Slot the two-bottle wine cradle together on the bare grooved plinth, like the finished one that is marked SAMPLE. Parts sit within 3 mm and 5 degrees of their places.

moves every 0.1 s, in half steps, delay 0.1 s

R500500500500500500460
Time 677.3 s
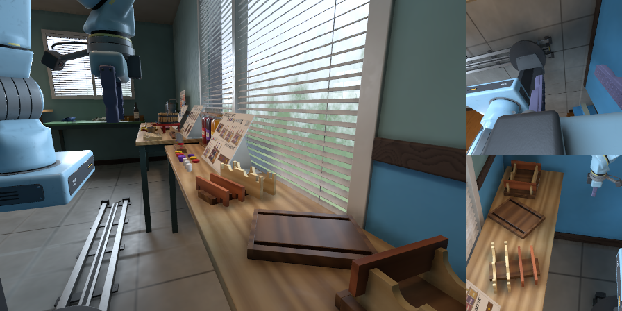C512 R449507354500600500533500406072e394401381

R505504509500504500460
R515512526500510500460
R530520549500518498462
R542528570500526498500
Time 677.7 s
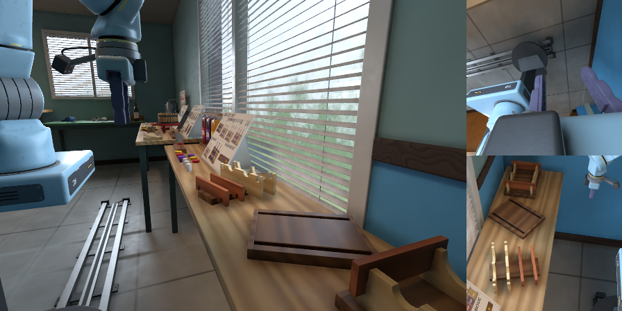C512 R451509358500600500528500404046e396402381

R550534581502530498500
R552536583502532498500
R550534583500532498500
R550534585500532496500
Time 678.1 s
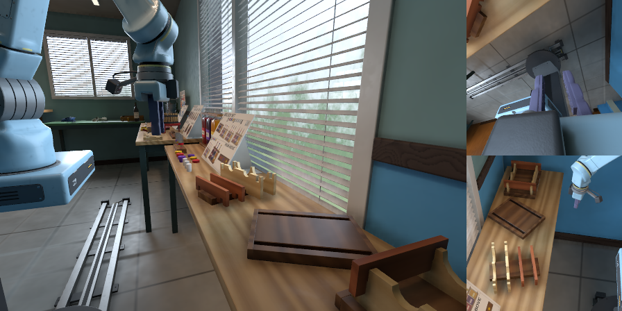C512 R462516375502600500505500400028e405405386

R550536585500532496500
R552536585500532498500
R552536585500532498500
R550536583500532496500
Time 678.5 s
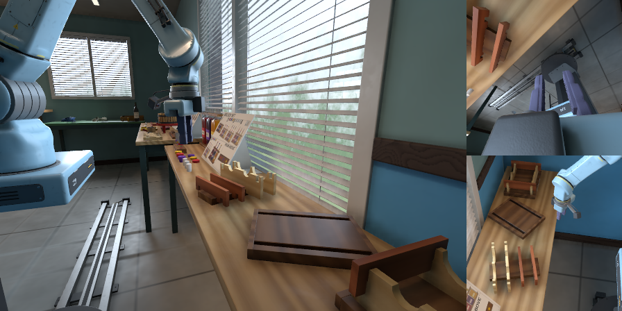C512 R474524394503600499481499402028e417410396

R550534583500532496500
R550534585500532498500
R552536585500532498500
R550536583500532498500
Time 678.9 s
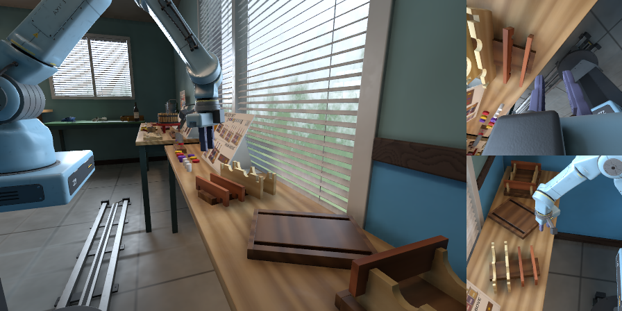C512 R485532412505600497458499409028e427419410

R550536583500532496500
R550536585500532496500
R550536583498532498500
R552536583498532498500
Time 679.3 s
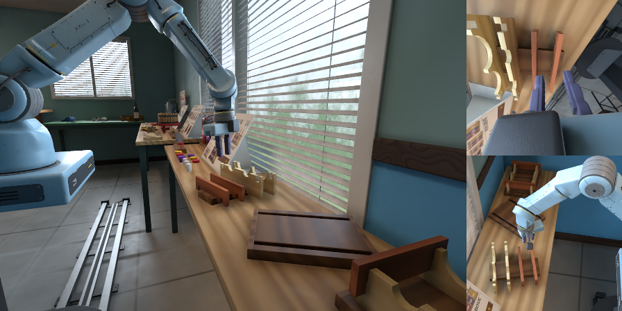C512 R496539430506600495437500422028e434430426

R550540581500532498500
R547544577500530498500
R535542558498522498500
R520536534500512498500
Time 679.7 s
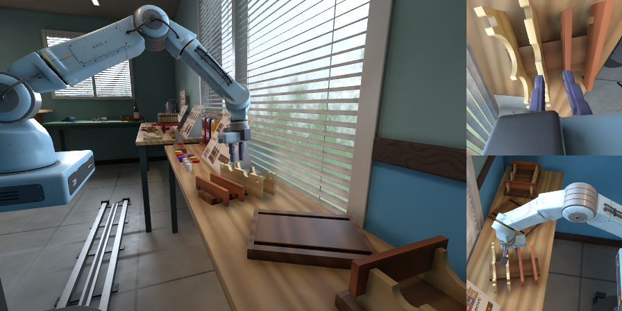C512 R507549447505600492421499439027e440446440

R510524513
R504512504500502500500
R500504502
hold
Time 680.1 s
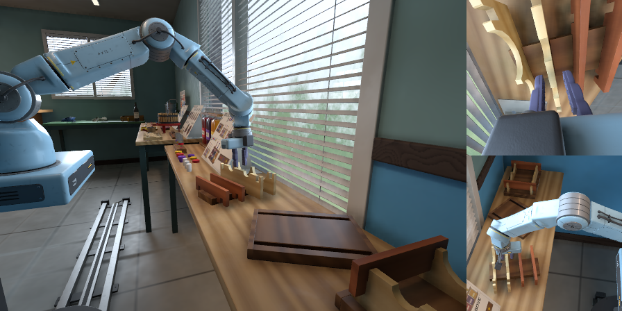C512 R509553450505599492418500442028e442453444

hold
R500504500
R498516502
R496532502
R496542502500498498500
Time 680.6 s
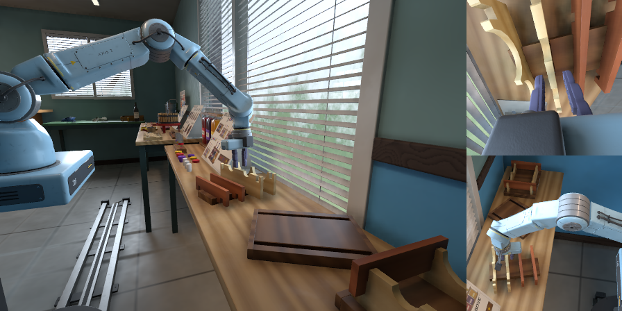C512 R509554450505600492418500442028e442454444

R496544502
R494534501
R494524497
R496512496
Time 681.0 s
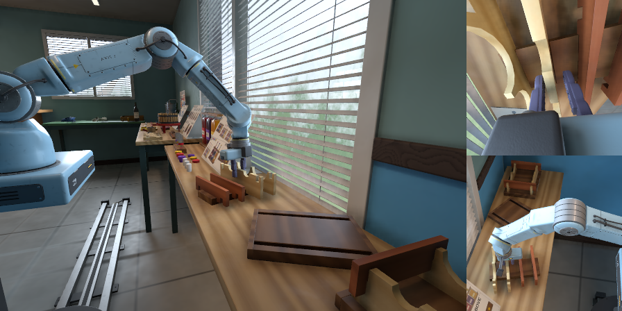C512 R508563451506599492419500441028e444459445

hold
hold
R500498500500500500472
hold
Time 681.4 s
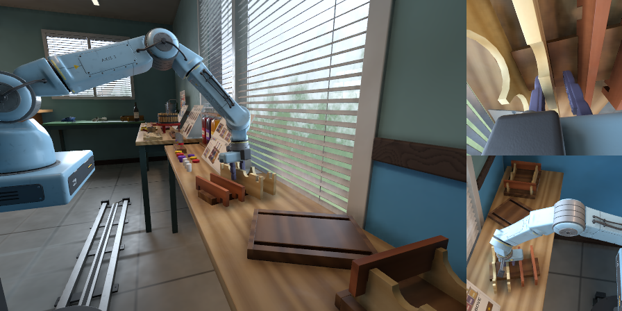C512 R507565450506599492419500441028e444459446

R500500500
hold
hold
hold
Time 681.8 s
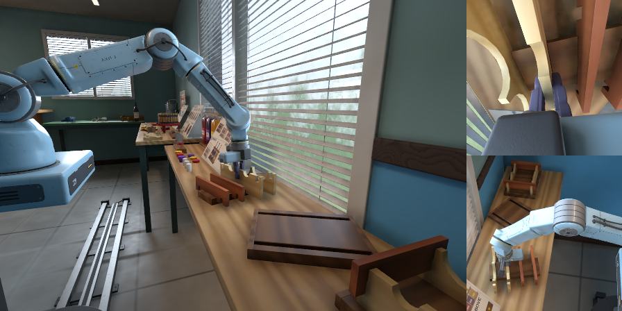C512 R507565450506599492419500441011e444459445

hold
hold
R500480500
R504456496
R511434475500494500500
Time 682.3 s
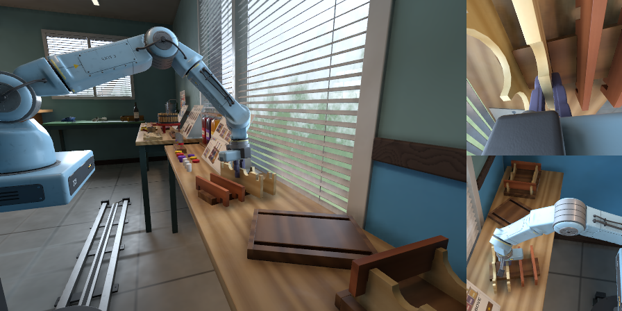C512 R507562450506599492419500441011e444458445

R518430448500488500500
R527444424500482500500
R534466409498478500500
R537484401498478498500
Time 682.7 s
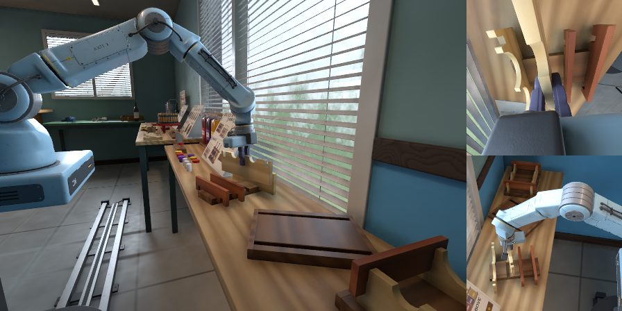C512 R512549437507599492426500433011e443449437

R537490399500478498500
R537490399500476498500
R539492401498476498500
R537494399498476498500
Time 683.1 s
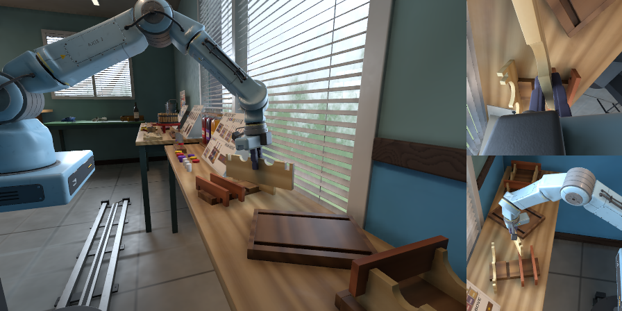C512 R520547415510599493439500421011e448447421

R537494399500478498500
R538494397500478498500
R539494399500476498500
R537494401498476496500
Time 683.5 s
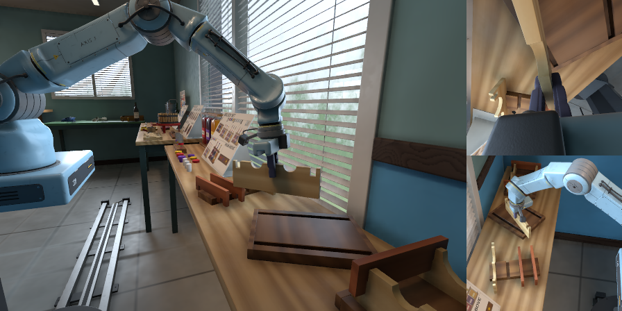C512 R529545390512599494456500410011e454451401

R536492397498476496500
R537496399500478498500
R537502399500478498500
R533520405500478498500
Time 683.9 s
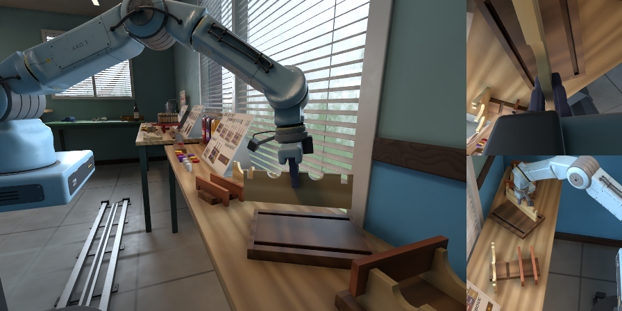C512 R536545368514599496473500404011e456459385

R531534418500480498500
R518542450500490498500
R506538483500496498500
R502524500
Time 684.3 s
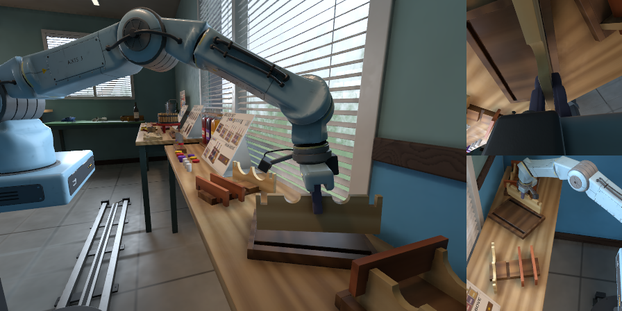C512 R540552356516599497482500402011e459470376

R502510500
R500502500
hold
hold
R498504500
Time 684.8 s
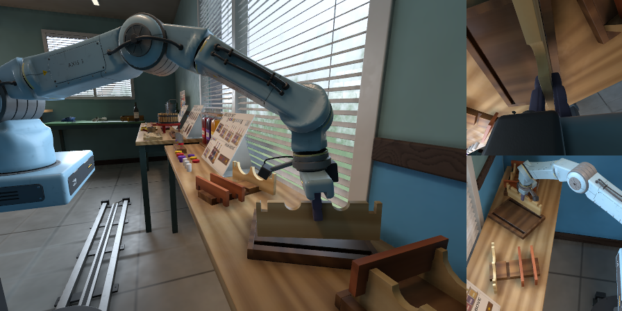C512 R540554356516599497482500402011e459473376

R498508502
R498514502
R500516502
R500520500
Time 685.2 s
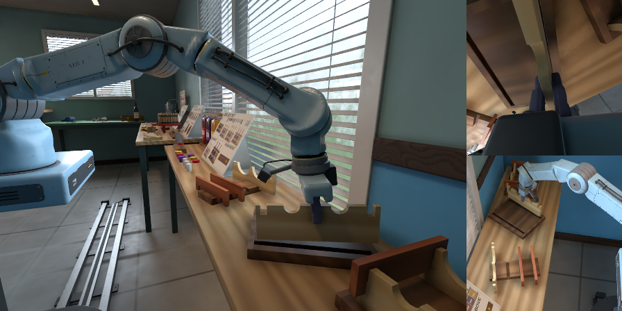C512 R540557357516599497483500402011e459473376

R500520500
R498520500
R498518500
R492510501
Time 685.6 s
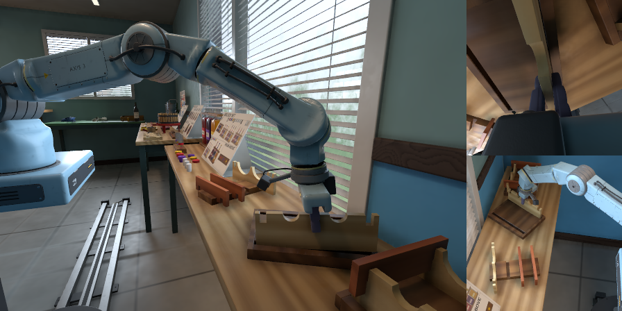C512 R540562357516599497483500402011e460477376

R490504501
R494504501500500504500
R500512500501500508500
R502514500501500510500
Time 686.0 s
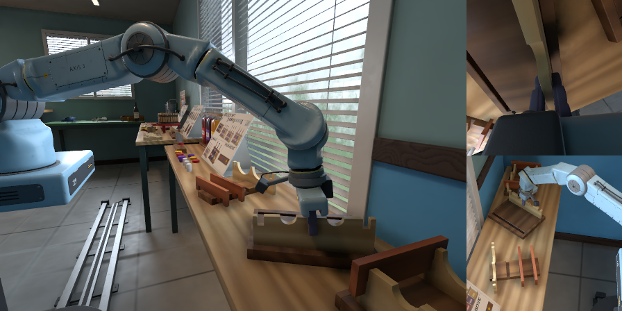C512 R539563357514599497483500402011e460476376

R500512500501500508500
R500508500
hold
hold
R484506502
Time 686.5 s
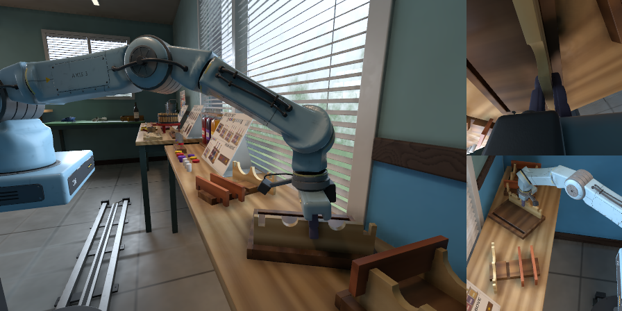C512 R539564357510599498483500402011e461482376

R468506506
R451506508
R443506509
R441506509
